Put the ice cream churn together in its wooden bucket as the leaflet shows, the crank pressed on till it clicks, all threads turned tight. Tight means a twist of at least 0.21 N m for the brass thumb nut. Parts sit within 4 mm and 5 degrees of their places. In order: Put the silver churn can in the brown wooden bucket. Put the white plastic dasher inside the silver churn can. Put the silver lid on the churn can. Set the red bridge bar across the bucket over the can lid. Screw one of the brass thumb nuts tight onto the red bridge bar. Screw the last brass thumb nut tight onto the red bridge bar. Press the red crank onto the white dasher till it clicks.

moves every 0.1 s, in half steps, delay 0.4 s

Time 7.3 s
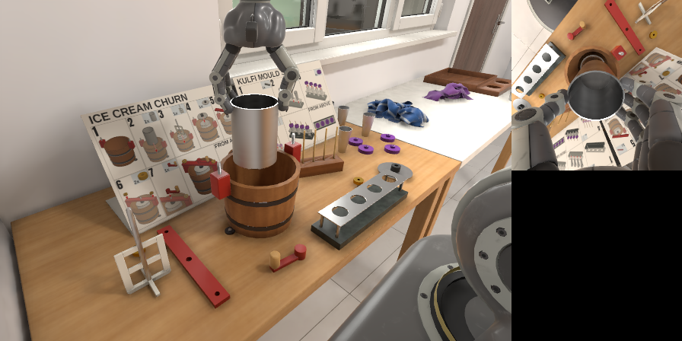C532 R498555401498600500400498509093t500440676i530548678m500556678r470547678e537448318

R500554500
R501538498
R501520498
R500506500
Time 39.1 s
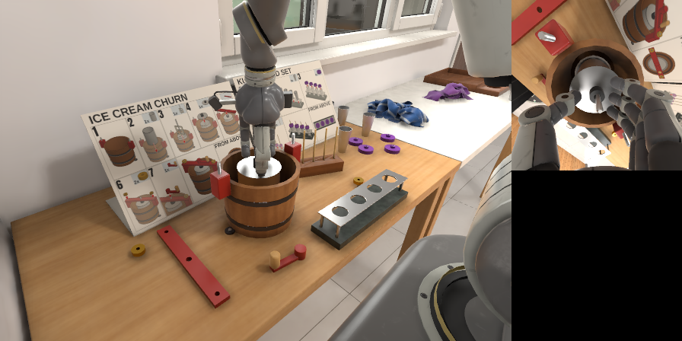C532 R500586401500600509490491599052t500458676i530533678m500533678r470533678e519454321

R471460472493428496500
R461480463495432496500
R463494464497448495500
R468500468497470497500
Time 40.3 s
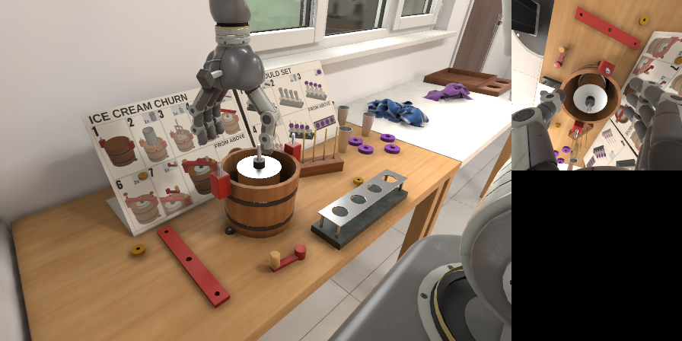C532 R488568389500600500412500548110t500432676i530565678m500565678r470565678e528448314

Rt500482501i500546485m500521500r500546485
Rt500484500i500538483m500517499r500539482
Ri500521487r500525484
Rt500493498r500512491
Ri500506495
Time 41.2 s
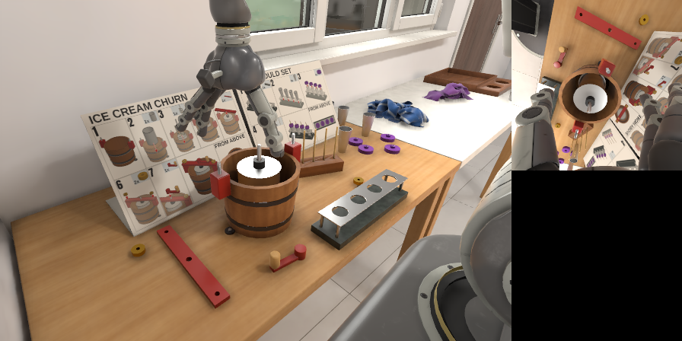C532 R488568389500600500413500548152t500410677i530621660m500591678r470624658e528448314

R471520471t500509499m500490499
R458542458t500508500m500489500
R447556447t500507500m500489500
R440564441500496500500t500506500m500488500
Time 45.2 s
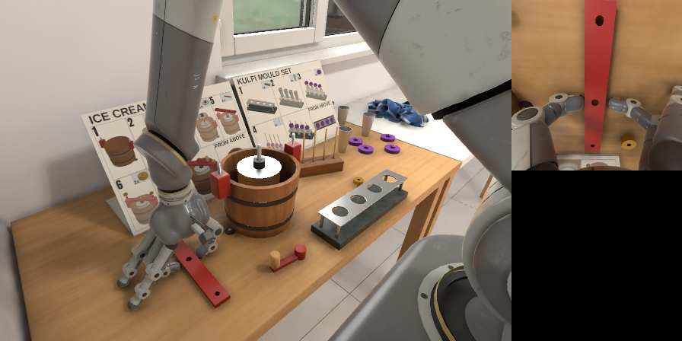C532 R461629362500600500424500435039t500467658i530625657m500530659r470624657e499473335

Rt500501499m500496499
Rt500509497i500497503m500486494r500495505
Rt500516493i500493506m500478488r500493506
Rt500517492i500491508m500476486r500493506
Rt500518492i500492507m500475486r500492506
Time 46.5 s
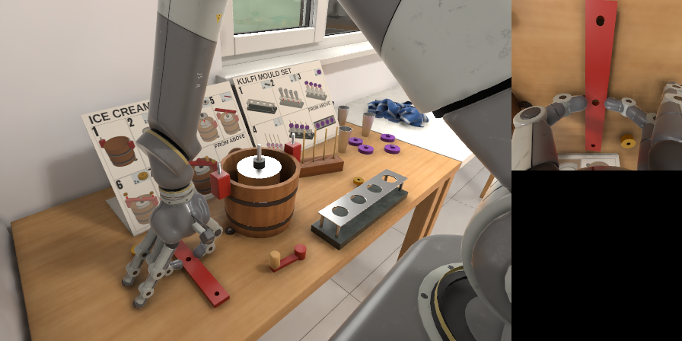C532 R461629362499600499424499435027t500473657i530616665m500523659r470616664e500473336

R498402499503532497500i500494503r500492505
R500390500501542496500i500495502r500492504
R500382500501550496500i500498501
R500380500502554494500t500518490i500496502r500496502
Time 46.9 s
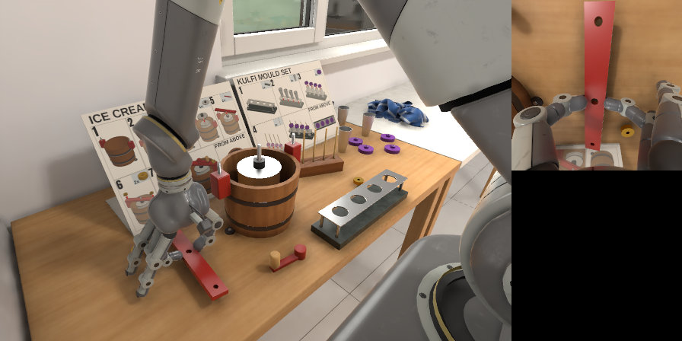C532 R462621362500600500420500440026t500472658i530606671m500522659r470607670e503469333

R498388499500554494500i500495502r500496501
R499398502499552496500i500496502r500497501
R505414510499546496500i500497501
R517432520499540496500i500497501
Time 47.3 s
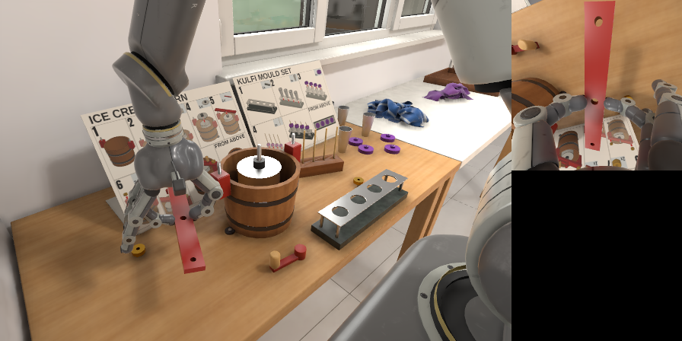C532 R462597362502600502405502470026t500472658i530603673m500522659r470598675e511457320

R531452534499540496500
R547470552497542495500
R564484567497546495500
R575490579499552496500
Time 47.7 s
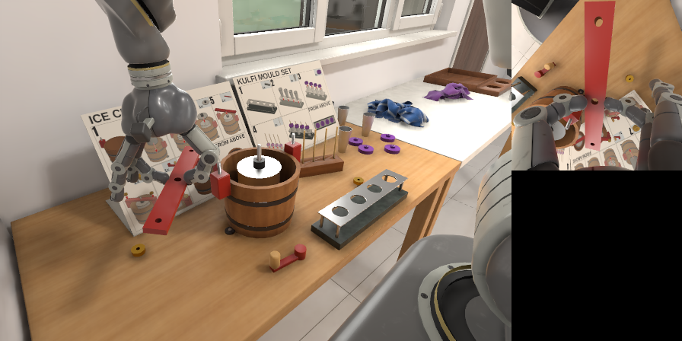C532 R463576363505600500400505506026t500472658i530597675m500522659r470595676e519450310

R580488582499554498500e498510527
R582488583497550497500
R577492579497544495500
R566498572499536498500
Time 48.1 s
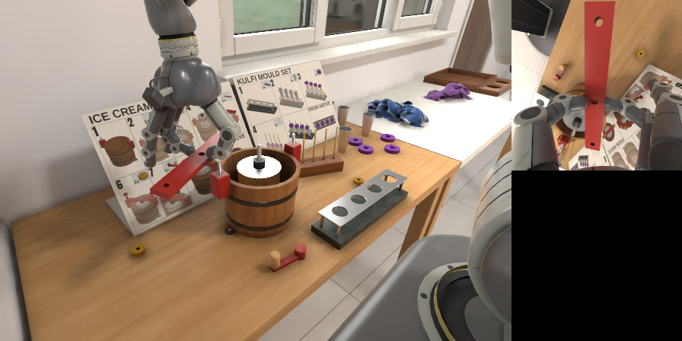C532 R474570375508600497409509540026t500472658i530595676m500522659r470595676e522449312

R556506558501524498500
R546516543501512498500
R529524529501506498500
R512530514
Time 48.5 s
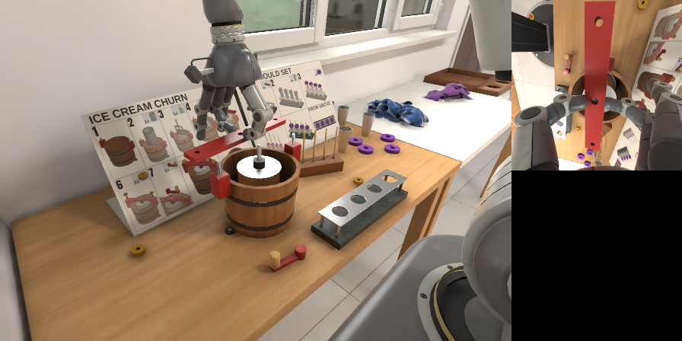C532 R491568393508599491429512570026t500472658i530595676m500522659r470595676e521452319

R503524503
R501512498
R501502498
R500500500
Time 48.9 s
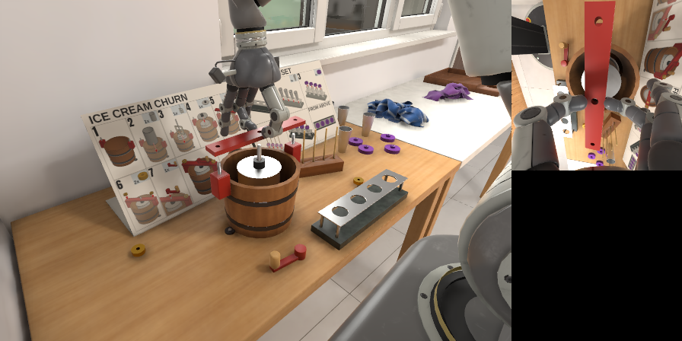C532 R500573402508599490437513576026t500472658i530595676m500522659r470595676e521455326

hold
hold
Rt500518489m500475486
hold
hold
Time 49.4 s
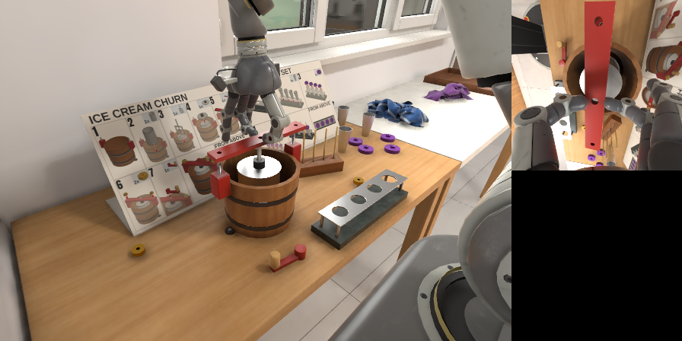C532 R500576402508599491437513576026t500472658i530595676m500522659r470595676e520456327

hold
R500500500
R498506499
R498510499499500502500
R498510499
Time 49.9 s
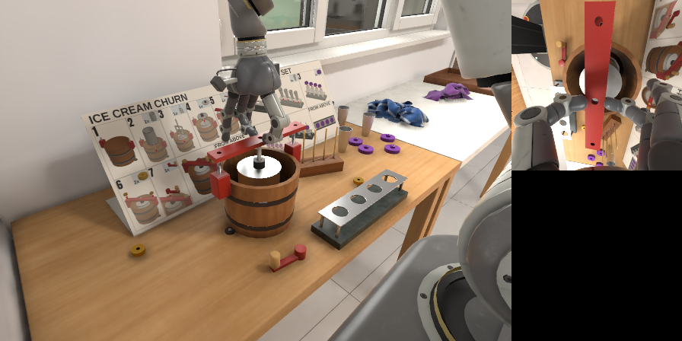C532 R500576402508599491436513576026t500473658i530595676m500522659r470595676e520456327

R498510499
R498510501
R499510502
R502510501
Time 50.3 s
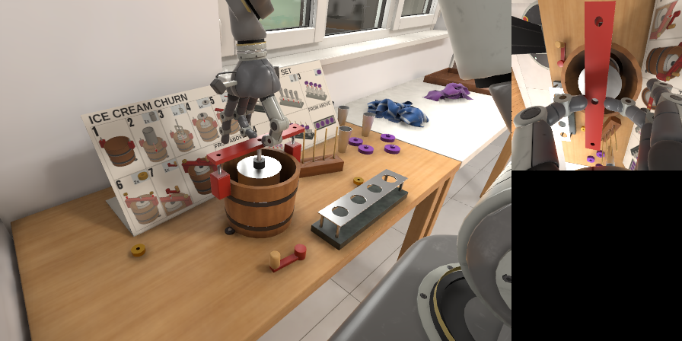C532 R500577402508599490436512576026t500473658i530595676m500522659r470595676e519457328

R501508498
R500508500
R500510500
R500510500
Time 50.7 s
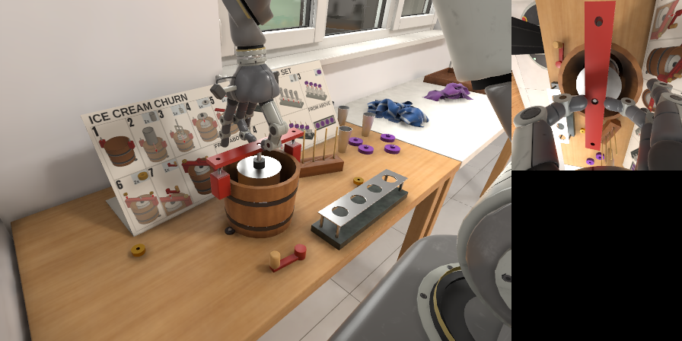C532 R499580402508599490436512576026t500473658i530595676m500522659r470595676e519458329

R500510500
R500510500
R500510500
R500510500500498500500
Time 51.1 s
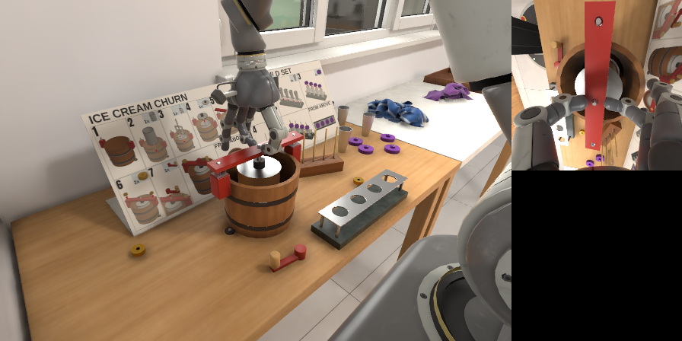C532 R499582402508599490436512576026t500473658i530595676m500522659r470595676e518458330

R501508498
R501504498
hold
hold
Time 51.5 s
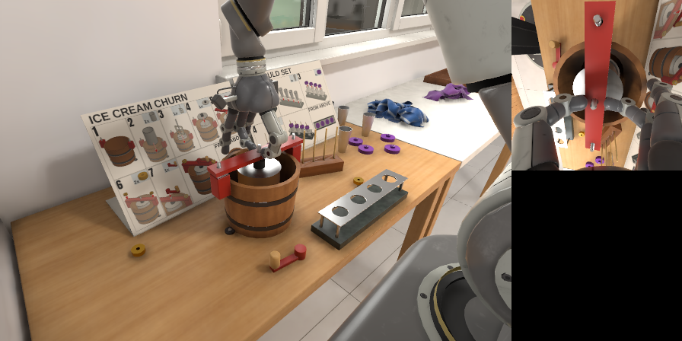C532 R499585402508599490436512576026t500473658i530595676m500522659r470595676e517459331

R500502500t500509495m500487494
Rt500500501m500499500
Rt500498500m500501500
Rt500497500m500503500
Rt500496500m500504500
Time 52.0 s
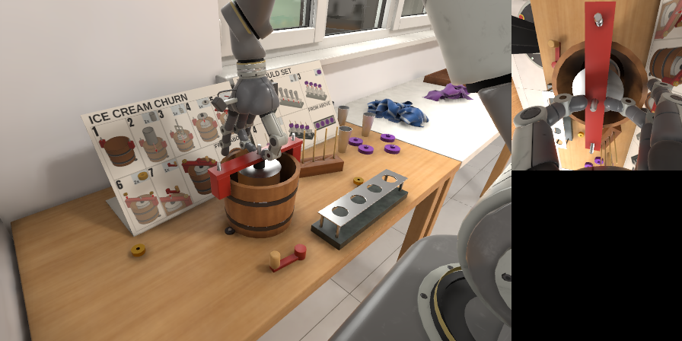C532 R499586402508599491436512576026t500473658i530595676m500522660r470595676e517459331

Rt500492501i500506497m500509500r500506497
Rt500493500i500521488r500520489
Rt500496500r500520488
Ri500517489r500517489
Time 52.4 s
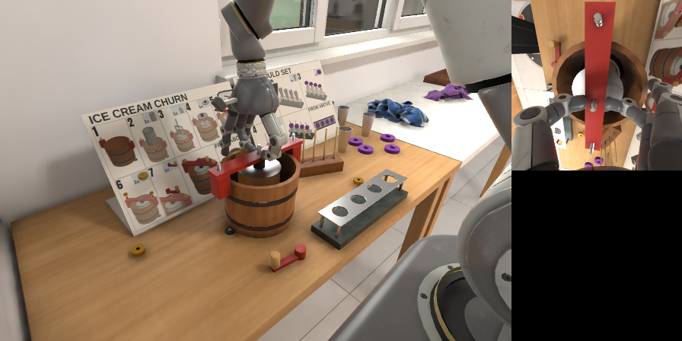C532 R499586402508599491436512576029t500471658i530595676m500524660r470595676e517460332

Ri500512491r500513490
Ri500509493
R500498500t500501500i500506495r500506495
R498486499t500500501m500498499
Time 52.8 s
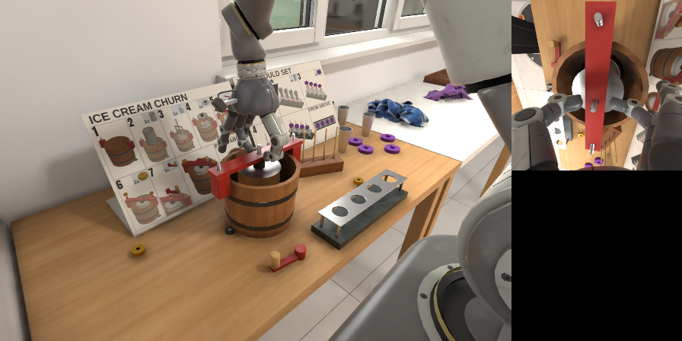C532 R499586402508599491436512576044t500465658i530611667m500532660r470610668e517460332

R496466499t500504499i500498502m500491497r500498502
R484454491t500501500i500501499m500497499r500501499
R462456480t500507497i500496503m500490497r500496504
R438470471t500499500i500501499m500504502r500502498
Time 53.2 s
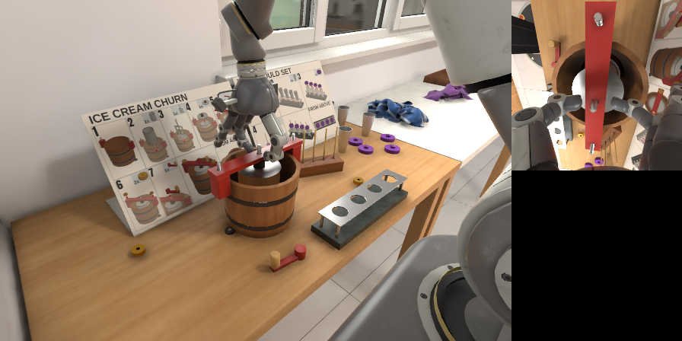C532 R499586402508599490436512576045t500465658i530623658m500533660r470623658e517460332

R416490460t500499500i500505496m500505502
R404506453i500505496
R396516448i500504497
R396520448500496500500r500503497
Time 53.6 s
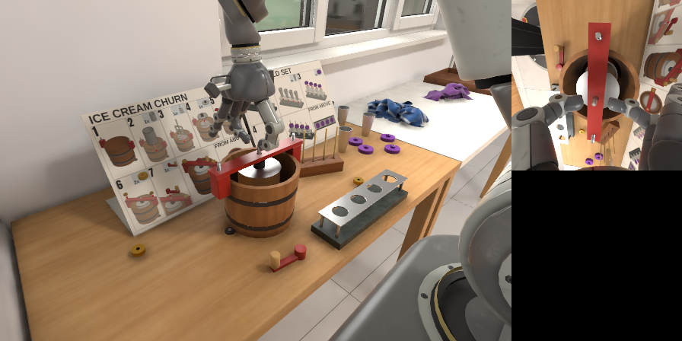C532 R495577400507599491436512576036t500467658i530622660m500527658r470623658e518457327

R398522449501486502500r500503497
R402526452503470503500
R407532454503452505500r500503497
R415542456504442507500r500503497
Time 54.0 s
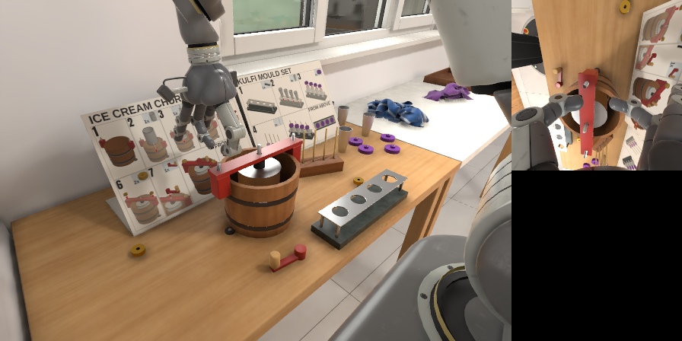C532 R475577390508599491436512576041t500466658i530624657m500531660r470620661e512458323

R425550463504440507500r500503497e466520496
R436556469504440507500r500503497
R445562473502442509500
R459570477502446509500
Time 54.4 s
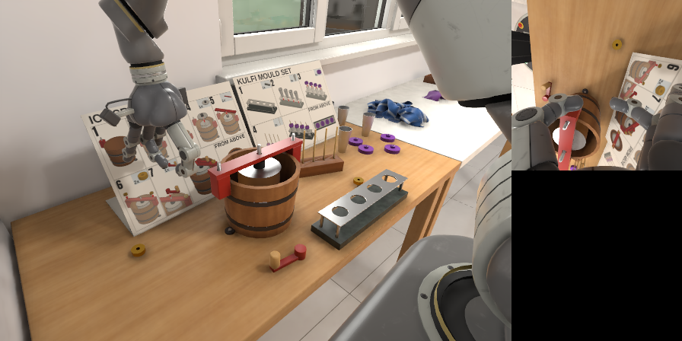C532 R453583379508599494420510560042t500466658i530624658m500531660r470619662e503462321

R469580485502448507500
R478584489500456506500r500506495
R485582494500468506500
R494570498501482504500
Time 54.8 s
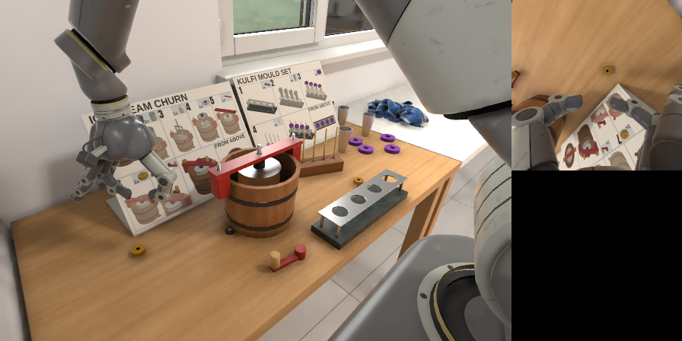C532 R438596372505600499402505519042t500466658i530624658m500531660r470616664e496467322

R498552499r500505496
R500532500r500505496
R502514501499500502500r500505496
R502504501r500504496
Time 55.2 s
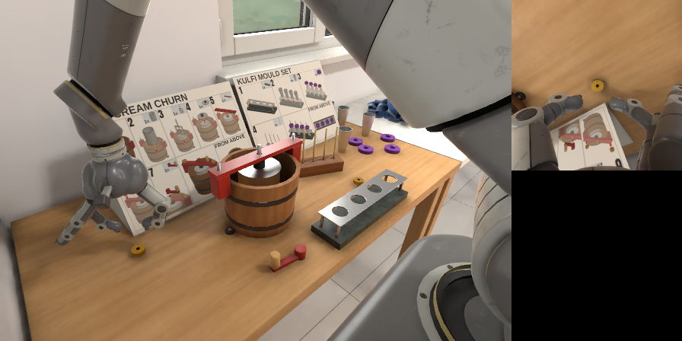C532 R432614369501600500401501485042t500466658i530624658m500531660r470617663e490476328

R502502501500500500500
hold
hold
hold
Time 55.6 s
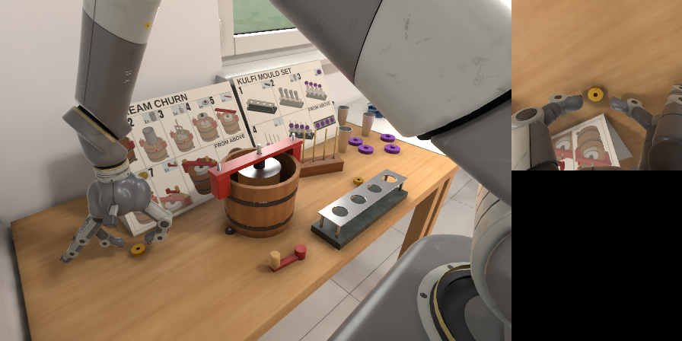C532 R432622369500600500402500482042t500466658i530624658m500531660r470622660e488480331

R500516500
R500532500
R500534500
R500524500
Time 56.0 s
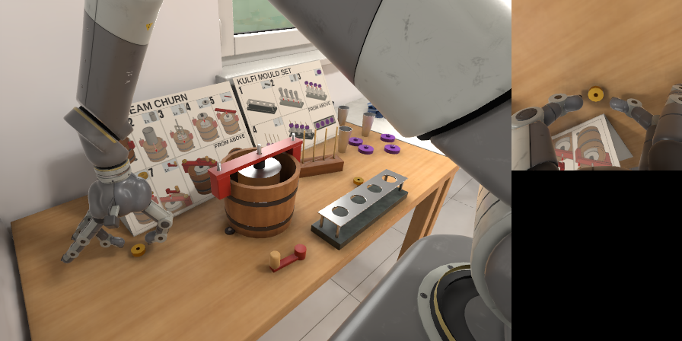C532 R432622369500600500402500482042t500466658i530624658m500531660r470624657e488480331

R501514498
R500504500
hold
Rt500505500m500496500
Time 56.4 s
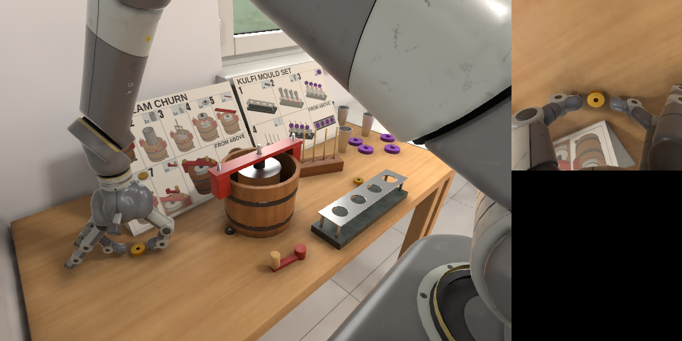C532 R432627369500600500402500482042t500466658i530624658m500531660r470624657e486483332

Rt500506500m500490500
Rm500494500
Rt500504500m500495500
Rm500496500
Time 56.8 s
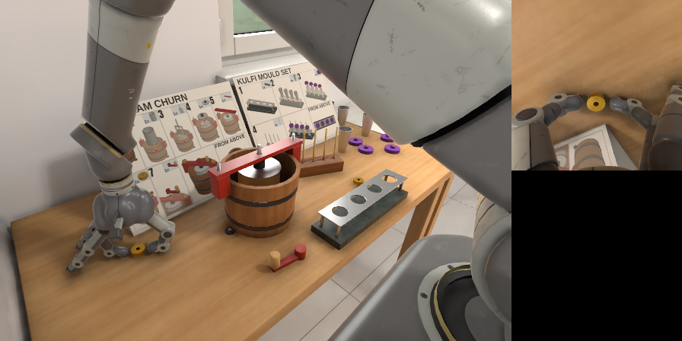C532 R432629369500600500402500482042t500466658i530624658m500531660r470624657e485484333

Rt500503500
Rt500498500m500499500
Rt500500499i500500499m500497498r500499501
Rt500502498i500497503m500494497r500494505
Rt500504498i500493506m500493496r500493506
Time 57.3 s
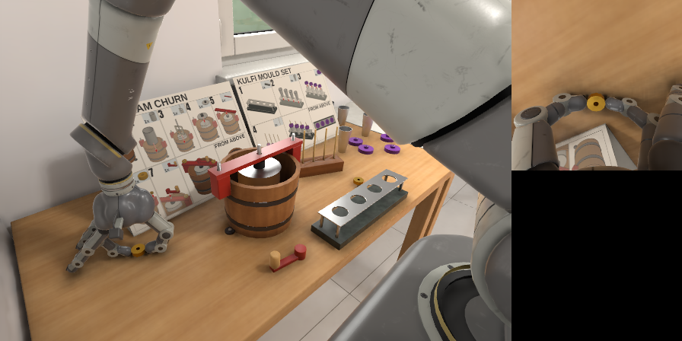C532 R432629369500600500402500482028t500472658i530624658m500524660r470624657e485484333

Ri500492506m500494497r500492506
Rt500505499i500491507m500493498r500492506
Ri500491506r500492506
Rt500505499i500492506r500492505
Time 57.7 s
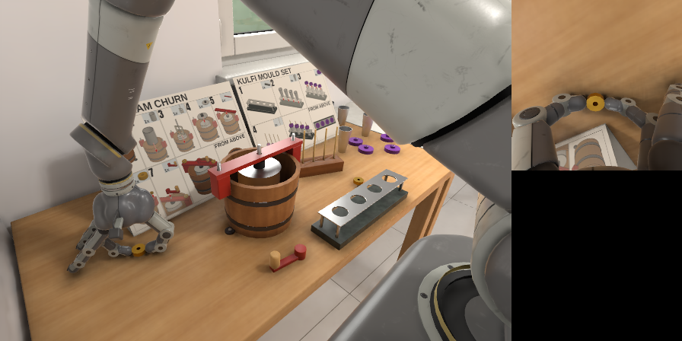C532 R432629369500600500402500482027t500471657i530621660m500522660r470623658e485484333

Rt500506498m500492497r500492505
R504500501i500492505r500492505
R508482502501494496500t500505498i500494504r500492505
R516462503501484496500r500492505
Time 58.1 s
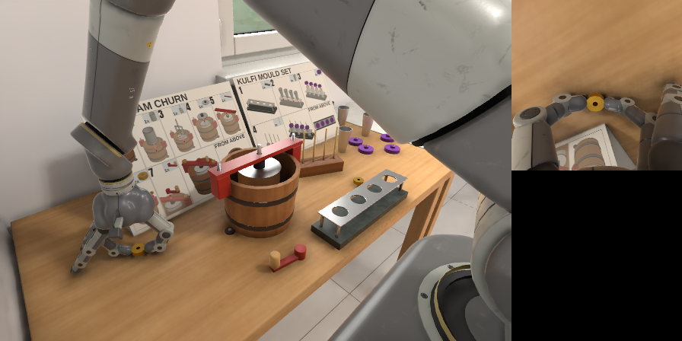C532 R432629369499600500402499482025t500472657i530615665m500521660r470615665e486484333

R529442507501466498500i500495503r500492505
R542428514501450498500r500491504
R551424517501438498500r500492504
R555428518499430498500i500497502r500494503
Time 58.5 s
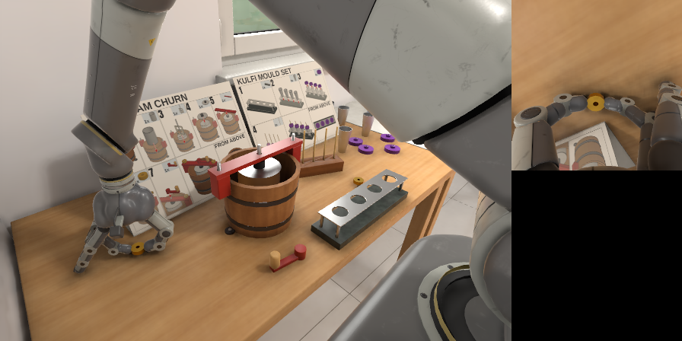C532 R433627369499600500402499481025t500473657i530609670m500521660r470607669e487483333

R556434517499428498500
R553436518500428500500
R552438515500428500500i500500499
R554440516499428498500e559466492
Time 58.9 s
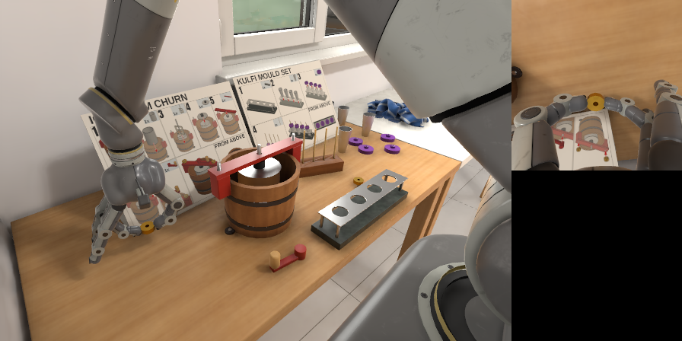C532 R441613371499600501415500448025t500473657i530604672m500521660r470597675e498472333

R555442518499428498500i500500499
R555440518500428500500i500495502
R559436520500428500500i500493503
R561436518499432498500
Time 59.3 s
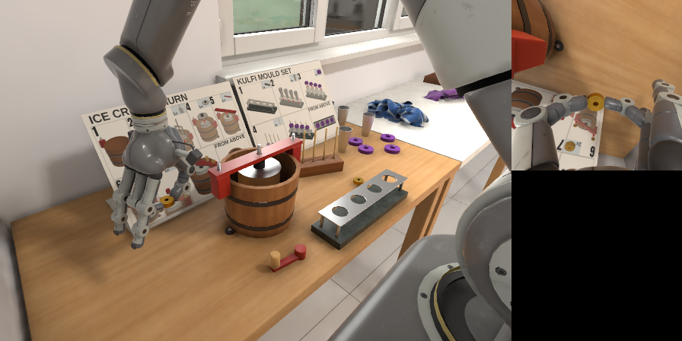C532 R453598375499600501455500411025t500473657i530602674m500521660r470594676e514462334

R558444517499444498500
R551454517500456500500
R544470515500472500500e539490495
R533484510499484498500e544500513
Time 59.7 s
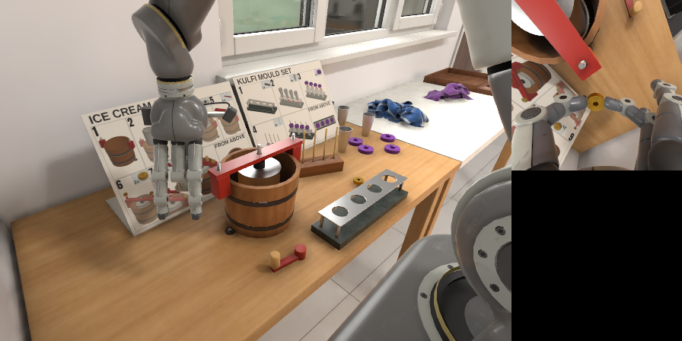C532 R465585379499600501509501400025t500473657i530598674m500521660r470594677e528455331

R521504508e529506521
R509518505
R500518500
hold
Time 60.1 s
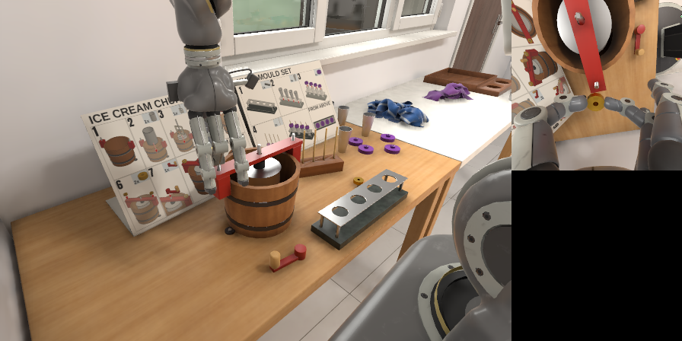C532 R477575382499600501543501410025t500473657i530596676m500521660r470594677e538451327

R502502501
hold
hold
hold
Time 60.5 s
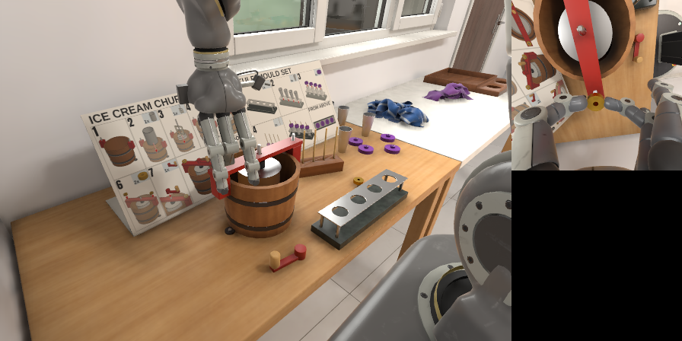C532 R479577384500600500545500411025t500473657i530596676m500521660r470594677e541452330

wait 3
R498502499
R498506499
R498510499
R498512499
R498510499
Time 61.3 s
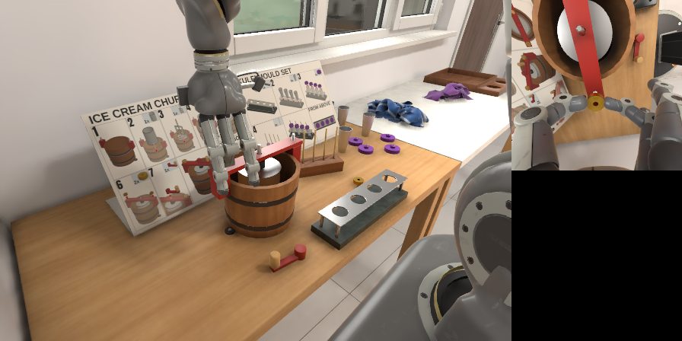C532 R480577384500600500545500411025t500473657i530596676m500521660r470594677e541452330

R500510500
R500510500
R500512500
R500510500
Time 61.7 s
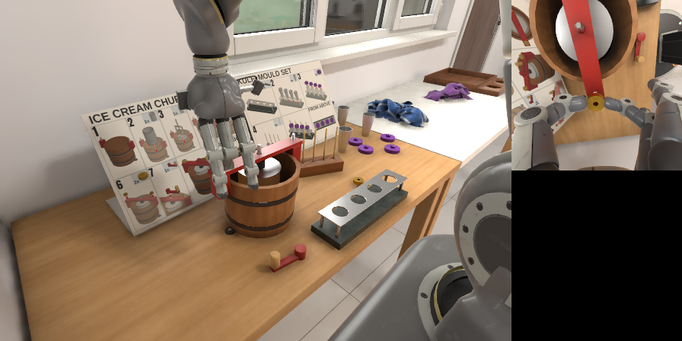C532 R479579383500600500545500411025t500473657i530596676m500521660r470594677e541453332

R500506500
hold
hold
R498502499500544500500t500506498i500501500m500490495r500502499
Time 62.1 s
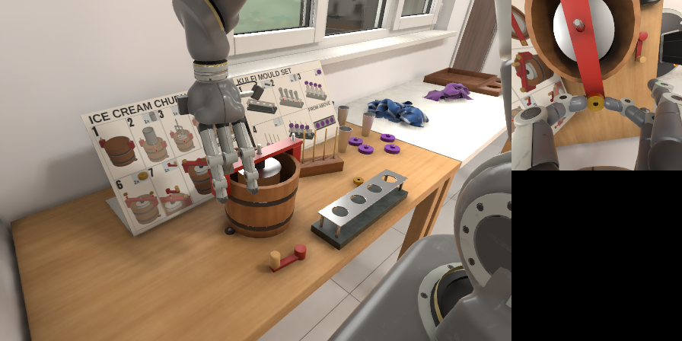C532 R479582383500600500545500411025t500473657i530596676m500521660r470594677e540454333

R498502499500588500500t500510496i500502499m500484492r500504498
R498502499502602501500t500512495i500501500m500481490r500502499
R498502499502604501500i500499500
R498500499500604500500i500498501r500498501
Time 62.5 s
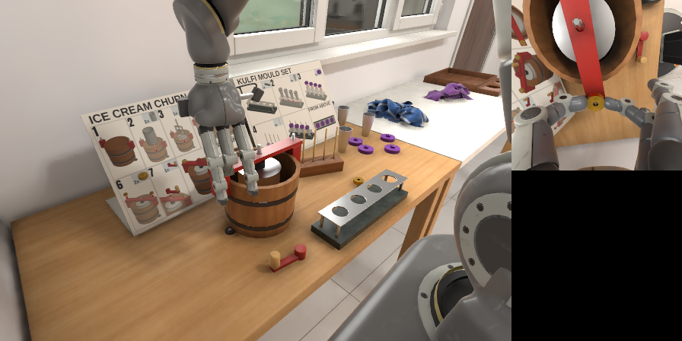C532 R479582384500600500541500409024t500473657i530596676m500521660r470594677e540454333

R498500501500602500500m500482491
R499500502500604500500
R499500502500604500500
R499502502500602500500t500510496m500483492
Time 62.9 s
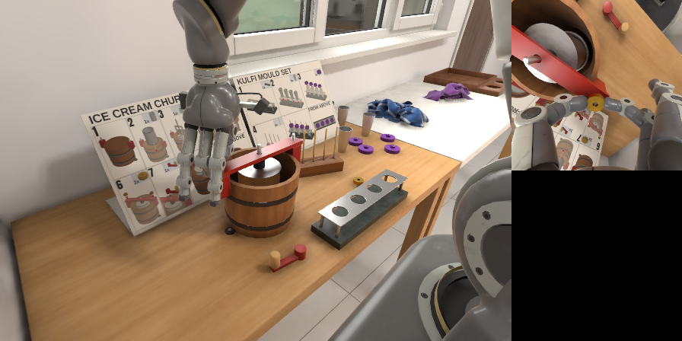C532 R479583384500600500465500406023t500474657i530596675m500520659r470597675e536453330

R499502502500602500500
R499500502500602500500m500484493
R499500502500604500500
R502502501500604500500
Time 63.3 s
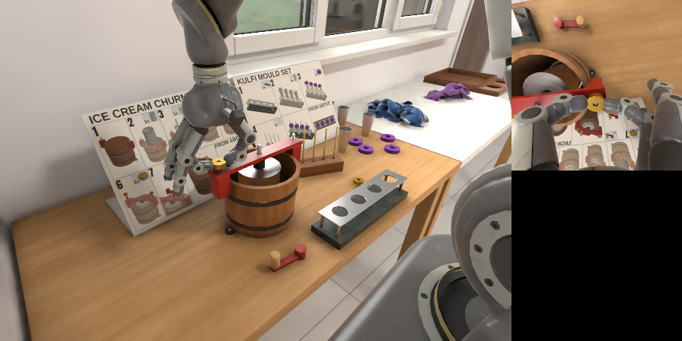C532 R478583384500600500409500459023t500474657i530595676m500520659r470595676e532452327

R502502501500602500500t500509496m500485493r500499500
R502502501500604500500
R502502501500604500500
R502502501500604500500t500506498m500490496
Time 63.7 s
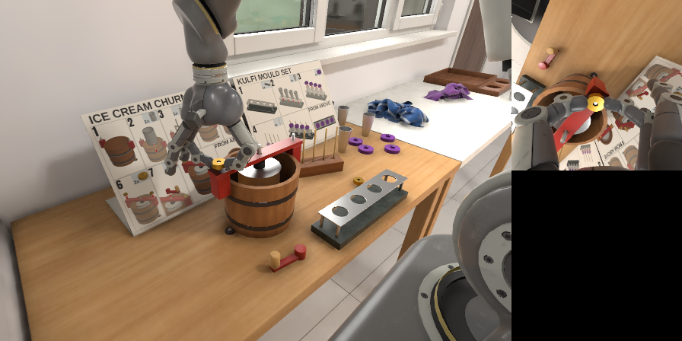C532 R478583384500600500407500537023t500474657i530595676m500520659r470595676e528452325

R502502501500604500500t500501499m500497499
R502502501500582500500t500499500m500501500
R500502500500506500500t500498500m500502500
R498502499500432500500t500497500m500503500
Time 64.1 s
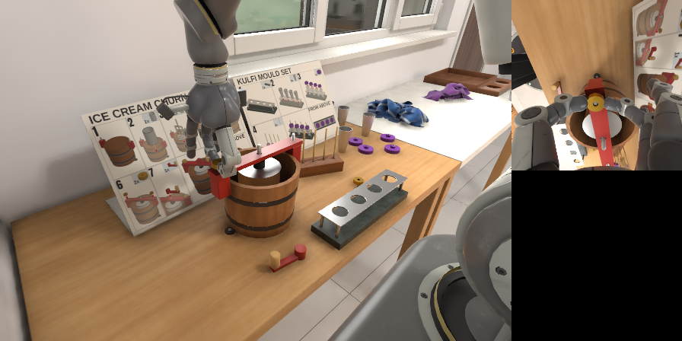C532 R479583384500600500461500592023t500474657i530595676m500520659r470594676e525452322

R498500499500400500500t500495500i500504498m500506500r500504498
R500500500500394500500i500515492m500506500r500515492
R498500499500396500500t500499500i500517491m500504500r500517491
R498500499500396500500i500516490r500520488
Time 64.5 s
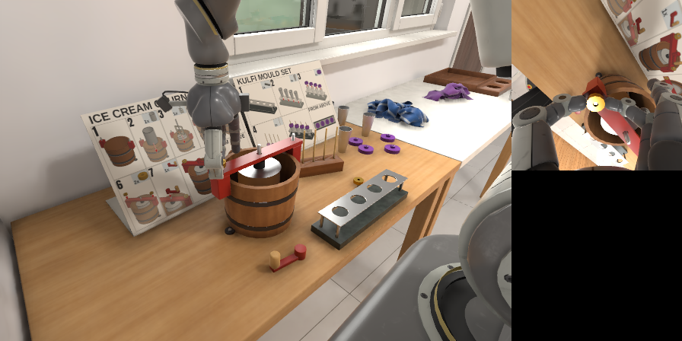C532 R479583384500600500490500599028t500472657i530595676m500523660r470594676e522452321

R498500499500396500500t500501501i500516489r500517488
R501500498500398500500i500512490r500512491
R501500498500398500500i500509493r500507494
R501500498500396500500
